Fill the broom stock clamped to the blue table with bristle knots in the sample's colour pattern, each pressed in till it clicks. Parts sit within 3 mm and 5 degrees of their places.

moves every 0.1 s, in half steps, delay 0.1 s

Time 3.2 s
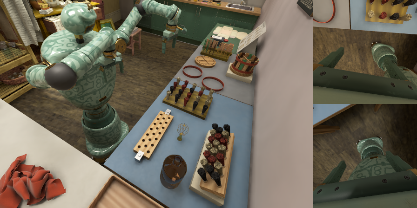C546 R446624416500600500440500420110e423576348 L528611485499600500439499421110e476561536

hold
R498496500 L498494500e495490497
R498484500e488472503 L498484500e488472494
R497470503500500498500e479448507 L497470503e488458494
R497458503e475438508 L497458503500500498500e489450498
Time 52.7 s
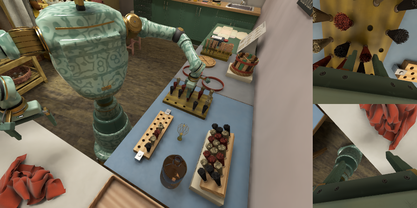C546 R388630328500600500419500442110e316566339 L564660425500600500452500412042e540586492

L500500500500500500467
hold
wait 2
L500474500
L498446501
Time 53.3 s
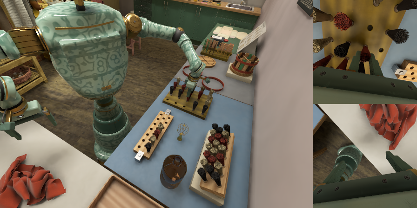C546 R388630328500600500419500442110e316566339 L564660425500600500452500412024e540586492

L495418499
L488406491
L475408473
L461424453
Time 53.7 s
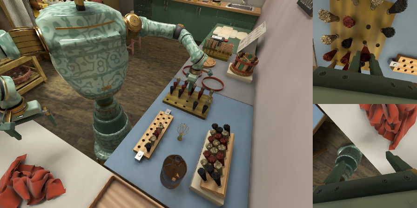C546 R388630328500600500419500442110e316566339 L563645424500600500452500412024e541581494

L447450433
L439476422
L434492418
L432498419
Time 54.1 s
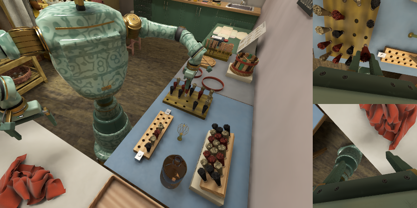C546 R388630328500600500419500442110e316566339 L553633411500600500452500412024e544583483

L432500419
L434498418
L434498418
L434500418
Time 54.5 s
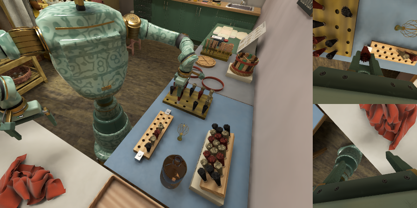C546 R388630328500600500419500441110e317566339 L538633393500600500452500412024e545587466

L434500418e484512408
L435504420e478514411
L443528426e471526422
L457552437
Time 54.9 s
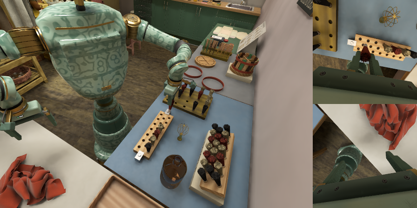C546 R388630328500600500419500442110e317566339 L524633376500600501452500412024e542589446

L476566458
L494568478
L502556492
L502538496
